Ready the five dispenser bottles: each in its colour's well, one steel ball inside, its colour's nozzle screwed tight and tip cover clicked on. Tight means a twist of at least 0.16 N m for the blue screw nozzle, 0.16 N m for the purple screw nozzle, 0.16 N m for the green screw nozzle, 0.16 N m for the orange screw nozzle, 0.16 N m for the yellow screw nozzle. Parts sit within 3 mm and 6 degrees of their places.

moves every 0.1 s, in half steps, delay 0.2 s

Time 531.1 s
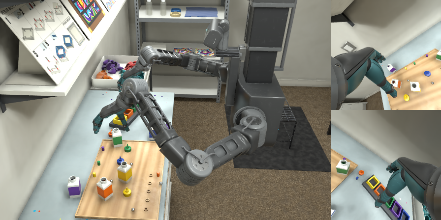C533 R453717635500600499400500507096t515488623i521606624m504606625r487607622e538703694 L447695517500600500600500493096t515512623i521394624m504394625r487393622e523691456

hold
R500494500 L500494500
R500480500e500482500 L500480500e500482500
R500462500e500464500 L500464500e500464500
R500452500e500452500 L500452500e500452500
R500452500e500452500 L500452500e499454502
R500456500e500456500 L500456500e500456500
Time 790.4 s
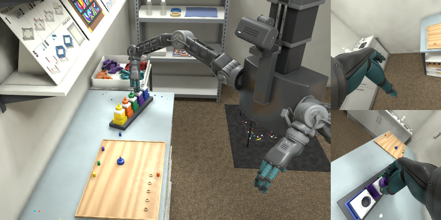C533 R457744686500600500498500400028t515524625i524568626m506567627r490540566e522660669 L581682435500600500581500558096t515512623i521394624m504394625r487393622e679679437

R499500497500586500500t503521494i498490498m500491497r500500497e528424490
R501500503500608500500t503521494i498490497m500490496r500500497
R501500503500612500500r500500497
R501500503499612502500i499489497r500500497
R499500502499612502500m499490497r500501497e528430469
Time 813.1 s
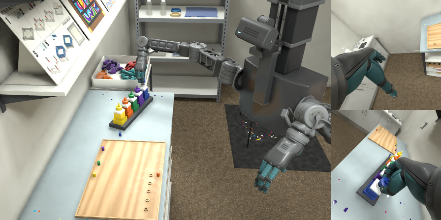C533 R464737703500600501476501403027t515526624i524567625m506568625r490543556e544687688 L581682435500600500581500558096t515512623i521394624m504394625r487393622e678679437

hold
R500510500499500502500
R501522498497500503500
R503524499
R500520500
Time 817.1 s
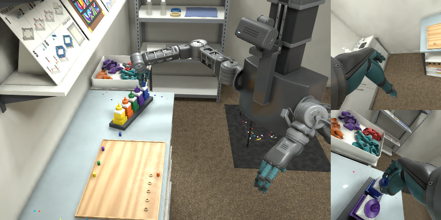C533 R463743703499600500531501595027t516525624i524566625m506567624r490543556e546683689 L581682435500600500581500558096t515512623i521394624m504394625r487393622e678679437

Rt502512497i499495499m499495499
R503502499498498499500t500502500i500499500m500499500
R503504499t500498500i500502500m500502500
R501504498498498499500t500496500i500504500m501504500
R501504498500496500500t500493500i500508500m500508500r500499502
R501500498500494500500t500491500i500511500m500510500r500499505
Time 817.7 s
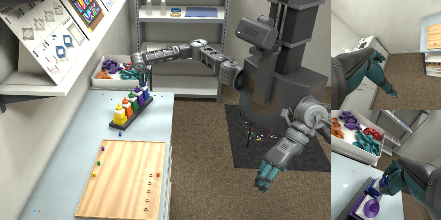C533 R464743703499600499530501595031t516523625i524568625m506569625r490543556e546683689 L581682435500600500581500558096t515512623i521394624m504394625r487393622e678679437

R502500501500476500500i500508500r500498506
R499500502500438500500t500497500r500498506
R501500503502406501500r500499505
R502498501502392501500m500500501e594496524
R501498498501390503500
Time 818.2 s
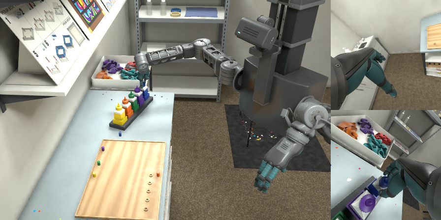C533 R463744703500600499500501600050t515514624i524579625m506579625r490540563e551682691 L581682435500600500581500558096t515512623i521394624m504394625r487393622e678679437

R501500498501390503500r500500501
R500498500501394503500
R499498502501408503500e551480502
R499498502501420503500e524468499
R499498502499426502500
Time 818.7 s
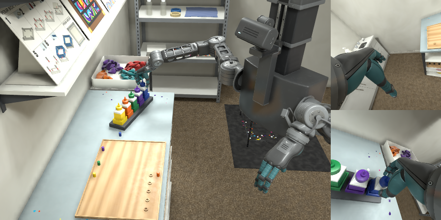C533 R464744702500600500418500558050t515514625i524579625m506579626r490540566e573680696 L581682435500600500581500558096t515512623i521394624m504394625r487393622e678679437

R499498502499430502500
R499498502499432502500
R500502500499430502500e496552500
R498500499501424503500
R498500499502420501500
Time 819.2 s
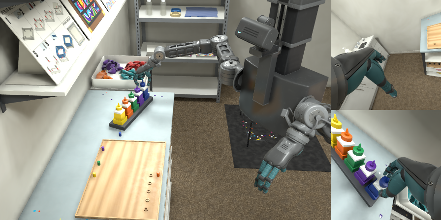C533 R464744702500600500400500497050t515514625i524579625m506579626r490540566e577679696 L581682435500600500581500558096t515512623i521394624m504394625r487393622e678679437

R499500502502414501500
R499502502502402501500
R500502500502394501500
R498500499502392501500
R498498499502412501500
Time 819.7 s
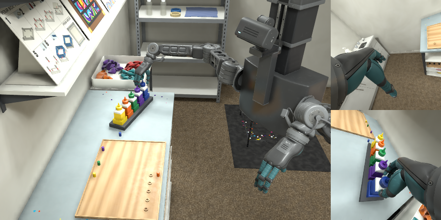C533 R464744703498600499431499427050t515514625i524579625m506579626r490540566e565691694 L581682435500600500581500558096t515512623i521394624m504394625r487393622e678679437

R500498500502450501500
R502502501503482499500
hold
hold
R500500500
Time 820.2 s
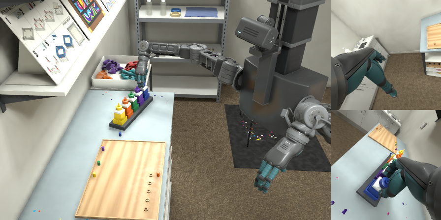C533 R464744702498600499476499403050t515514625i524579625m506579626r490540566e546689689 L581682435500600500581500558096t515512623i521394624m504394625r487393622e678679437

hold
hold
R499498502501500498500t500511500i500489500m500489500
R499496502502502496500t500512500i500488500m500487500
R499496502500504496500t500512500i500488500m500487500
Rt500511500i499490500
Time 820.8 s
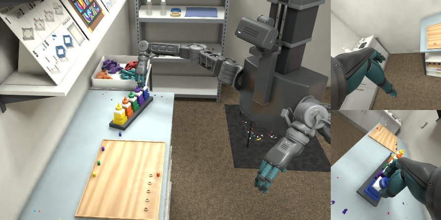C533 R464744703498600500476499403045t515516625i524577625m506577626r490540566e545689689 L581682435500600500581500558096t515512623i521394624m504394625r487393622e679679437

R500500500500504500500t500503499i499499500m500497499
R500500500500512500500t501511497i499496499m500494497r500500498
R502502501500548500500t502519493i499493497m499490495r500500497
R501502503500586500500t502522493i499491497m499489495r500500497
R503502503498608499500t502523493i498489497m499487495r500500497
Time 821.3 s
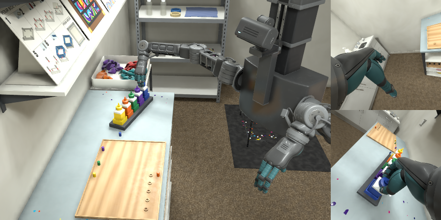C533 R464743703500600500471500404029t515524625i524567626m507568626r490540565e546688689 L581682435500600500581500558096t515512623i521394624m504394625r487393622e679679437

R502500501498610499500t502522494r500500497
R500498500497600501500m500487496r500500497
R502498501499588502500r500500497
R500500500499582502500
R500500500500576500500r500501498
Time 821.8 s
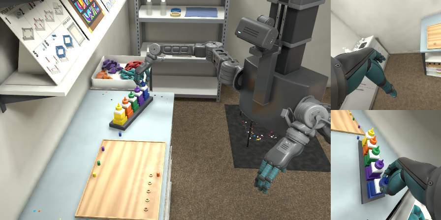C533 R464743703501600499409500459027t515525624i524567625m506567625r490540560e571687695 L581682435500600500581500558096t515512623i521394624m504394625r487393622e679679437

R500500500498570499500
R500500500498568499500e495456496
R501500498498570499500r500501499e494482498
R501500498498574499500
R500500500500576500500
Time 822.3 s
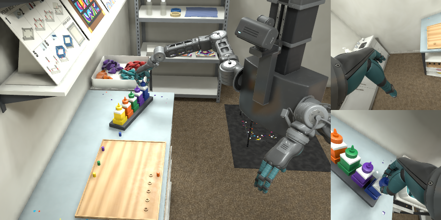C533 R464743703500600498403501524027t515525624i524566625m506567626r490541557e575672695 L581682435500600500581500558096t515512623i521394624m504394625r487393622e678679437

R500502500498588499500r499501499
R500502500498604499500
R498502499499612497500e420518490
R499502497499614497500
R501502498496614498500
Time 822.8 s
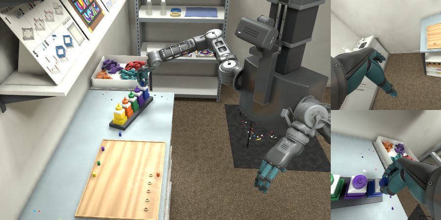C533 R464743703498600497446501584027t515525624i524566625m506567626r489543556e566670694 L581682435500600500581500558096t515512623i521394624m504394625r487393622e678679437

R501502498497608497500
R501500498497572497500
R500500496499530497500
Rt502520494i499491497m500489496
R501502498t502516496i499493498m500491497
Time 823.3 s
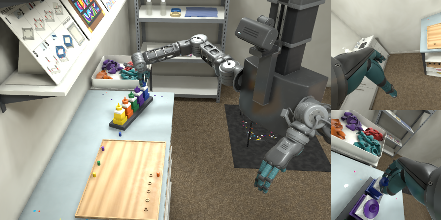C533 R463743703497600498532502595027t515525624i524566625m506567626r489543556e546676689 L581682435500600500581500558096t515512623i521394624m504394625r487393622e678679437

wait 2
R500500500t501509498i499496499m500495498
Rt500501500i500499500m500499500
Rt500498500i500502500m500502500
R500500500500498500500t500497500i500504500m500504500
R500500500500494500500t500492500i500510500m500511500r500499502
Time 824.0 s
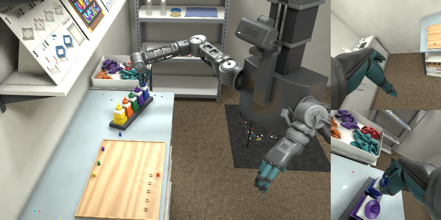C533 R464744703498600498534502594029t515523625i524567625m506567626r489543556e545676689 L581682435500600500581500558096t515512623i521394624m504394625r487393622e678679437

R500500500500484500500t500490499i500511500m500512499r500499505
R500500500502450501500t500494500m500508500r501497506
R500500500501412503500m500502500r501498506e570484523
R504500502501392503500r500499505
R502500501501388503500t500501500
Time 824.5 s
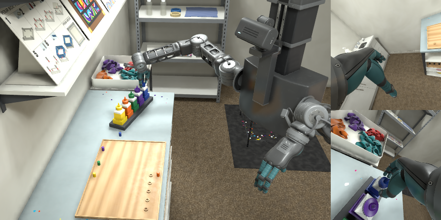C533 R463744703498600498519502598051t515514624i524578625m506580625r490541560e549675690 L581682435500600500581500558096t515512623i521394624m504394625r487393622e678679437

R500500500504388502500
R500498500503390503500r500500501
R502498501501404503500
R502498501501418503500
R499500502501428503500
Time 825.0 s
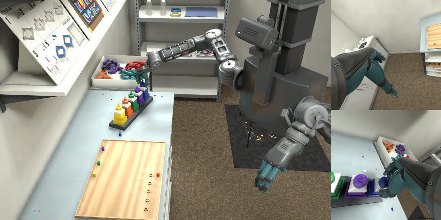C533 R464744703499600498429501570051t515514624i524579625m506579626r490540565e570670695 L581682435500600500581500558096t515512623i521394624m504394625r487393622e678679437

R498498504500432504500
R499498502501434503500
R500500500502436501500
R500502500502434501500
R500502500502426501500
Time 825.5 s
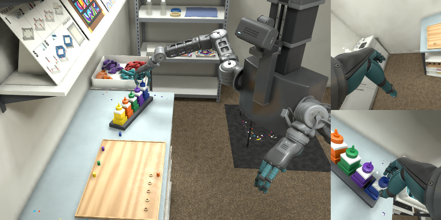C533 R464743703499600499401499512050t515514624i524579625m506579626r490540566e576672695 L581682435500600500581500558096t515512623i521394624m504394625r487393622e678679437

R498500499502422501500
R498500499502412501500
R500500500504400502500
R500500500504392502500
R498500499504392502500
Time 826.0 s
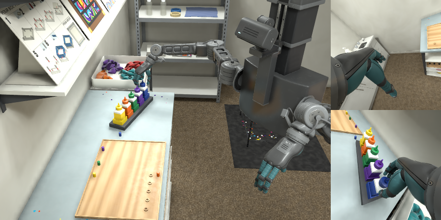C533 R464744703499600499415498447050t515514624i524579625m506579626r490540566e569687695 L581682435500600500581500558096t515512623i521394624m504394625r487393622e678679437

R498498499502418501500
R500500500503458499500
R503502503503486499500
hold
hold
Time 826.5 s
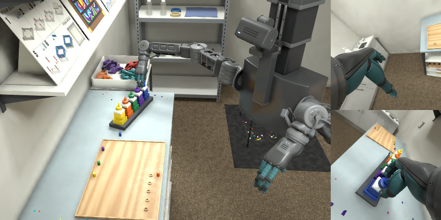C533 R463743702497600499475498403050t515514624i524579625m506579626r490540566e546688689 L581682435500600500581500558096t515512623i521394624m504394625r487393622e678679437

R500502500501500498500
hold
hold
R500500500t500501500i500499500m500498500
R500500500501502498500t500512500i500488500m500487500
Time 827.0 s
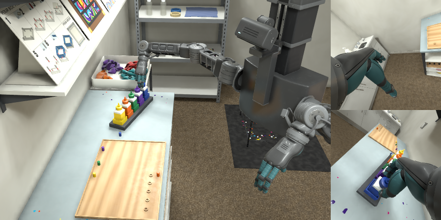C533 R464744703498600499476499403050t515514624i524579625m506579626r490540566e545687689 L581682435500600500581500558096t515512623i521394624m504394625r487393622e678679437

R498500499502504496500
Rt500512500i500488500m500487500
R498500499501502498500t500511500i500492500m500494500
R500502500500504500500t501503499i500499500m500497499
R500502500500512500500t501511496i499496498m499494496r500501498
R502502501500548500500t502519494i498492497m499490495r500500497
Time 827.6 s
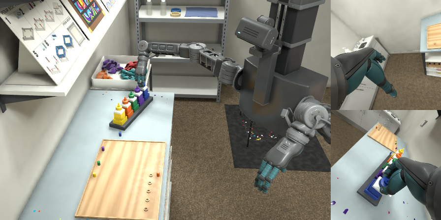C533 R464743703500600500474500403028t515524625i524567626m507567627r490540566e545687689 L581682435500600500581500558096t515512623i521394624m504394625r487393622e678679437

R502502501498586499500t502522493i498491497m499489495
R504502502498608499500i498491498m500489496r500500497
R502500501498610499500r500500497
R500500500499600502500i499490497m500488496
R500500500499586502500r500501497
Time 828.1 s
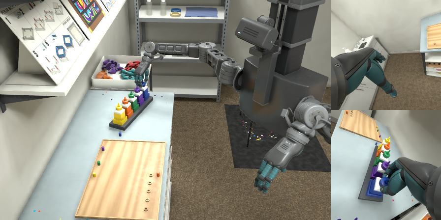C533 R464744703501600500430501429026t515526624i524567625m506567625r490540563e562688694 L581682435500600500581500558096t515512623i521394624m504394625r487393622e678679437

R502500501499578502500
R502500501498572499500
R500500500498566499500t502521494r500501498
R499500497497562501500e487438490
R501500498498562499500t502519495i498492498m500489496r500501498e486460492
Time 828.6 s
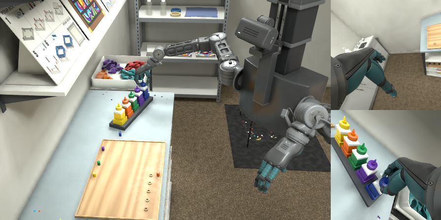C533 R464744703500600499400500499026t515525624i524566625m506567625r490541559e574673695 L581682435500600500581500558096t515512623i521394624m504394625r487393622e678679437

R501500498498566499500t501514497i499494499m500492498r500501498
R500500500498568499500e477492497
R500500500500574500500t502518495i499492498m500490497
R500502500498590499500t502520495i498491498m500489496
R498502499499606497500t502521494i498490497m500488495
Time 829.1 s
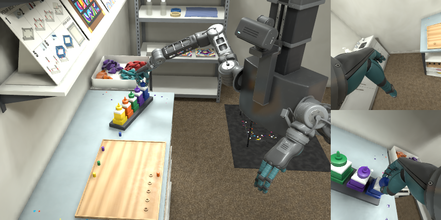C533 R464744703500600498415501553027t514525624i524567625m506567626r490543555e570663693 L581682435500600500581500558096t515512623i521394624m504394625r487393622e678679437

R498502499499612497500
R501502498499614497500
R501502498496614498500
R501502498497600497500
R499500497499560497500
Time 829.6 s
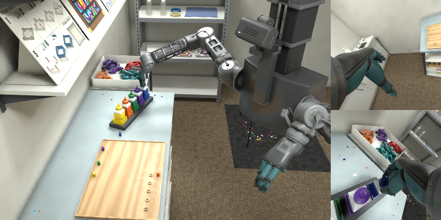C533 R464744703498600498489502599026t515525624i524566625m507567625r490543555e554667691 L581682435500600500581500558096t515512623i521394624m504394625r487393622e679679437

Rm499489496
R501502498t502515496i499494498m499492497
hold
hold
Rt501508499i499497500m500496499
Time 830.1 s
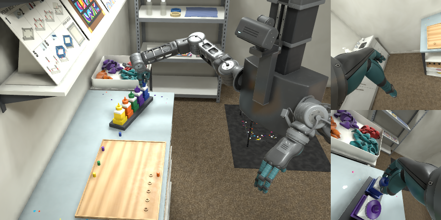C533 R464744703498600499535502594027t515525624i524566625m506567625r490543555e544672687 L581682435500600500581500558096t515512623i521394624m504394625r487393622e679679437

R500500500498498499500t499500500i500499500m500499500
Rt500498500i500502500m500502500
R500500500500498500500t500496500i500504500m500504500
R501500498500494500500t500491500i500511500m500512500r500499503e507504503
R500500500500484500500t500491500i500511500m500512500r500498506
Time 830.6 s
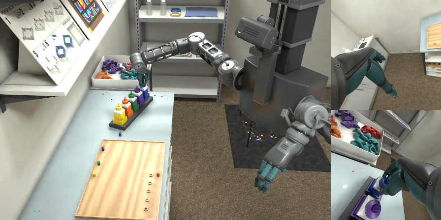C533 R464744703499600498534502594031t515523625i524568625m506568626r490543555e544672688 L581682435500600500581500558096t515512623i521394624m504394625r487393622e679679437

R499500502502450501500t500494500i500507500m500507500r500498508
R500498500502414501500r500499506
R504500502501394503500r500499504
R502500501501388503500e590468518
R500500500503386503500t500501500r500500502
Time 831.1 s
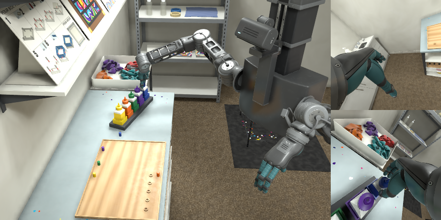C533 R463744703499600498491502600051t515514625i524579625m506580626r490541564e551669690 L581682435500600500581500558096t515512623i521394624m504394625r487393622e678680437

R501500498503390503500
R502500501501408503500
R500498500501424503500
R500498500501434503500
R501500503501438503500
